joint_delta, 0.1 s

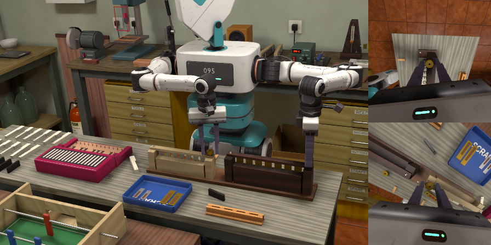R joints 96 -6 -85 74 -86 96 -121, 423 102 119, 0 0 -100, 37 -93 -1, 38. L joints 107 77 -95 97 -85 101 121, 422 456 139, 1 0 -100, 98 19 1, 38. Torso joints 310. Base. Camera 1779 690 906, -81 -41 -41, -42 91 -8

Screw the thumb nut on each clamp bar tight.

R496499504501494504226462 L490499512500497503771462 B500500500
